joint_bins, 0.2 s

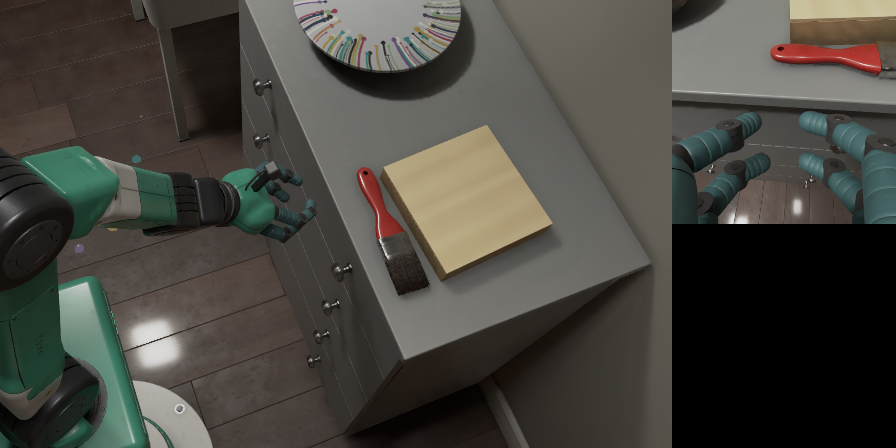R joints -30 8 144 44 -27 66, 481 155 978, 77 9 -64, 11 -99 -1, 28, tips 18 -24 145, 18 19 144, -18 19 144, -18 -19 144. Torso joints 715. Camera 257 -285 1964, 25 35 -90, 92 -38 10

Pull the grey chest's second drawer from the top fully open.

105 153 122 138 107 141 90 128 128 128 128 128 128 128 128 128 128 128 128 128
